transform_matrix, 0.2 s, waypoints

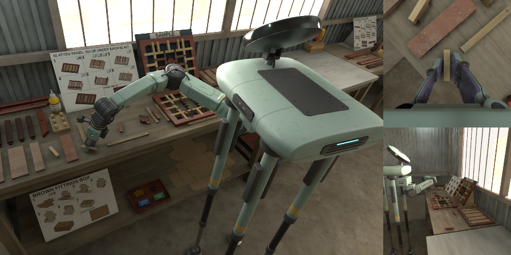R 363 658 30, 21 36 -91, 86 -51 0, 22. Base. Camera -547 612 861, 70 -34 -63, -35 -93 11
matrix: 0.463 0.861 0.212 0.363 0.780 -0.509 0.363 0.658 0.420 -0.003 -0.907 0.030; gripper: 0.022
base: 0.000 0.000 0.000

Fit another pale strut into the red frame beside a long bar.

gripper: 0.000
